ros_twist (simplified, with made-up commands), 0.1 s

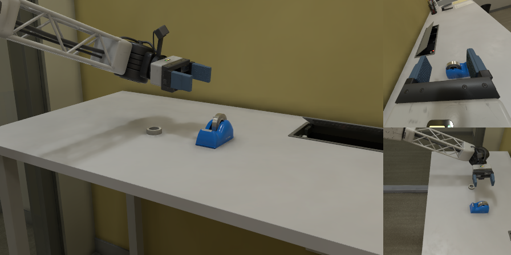R 257 1256 145, 99 2 -13, 1 -100 -6, 76. Camera 820 379 352, -53 80 -30, 84 55 -2

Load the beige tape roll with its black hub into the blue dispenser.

finished: true
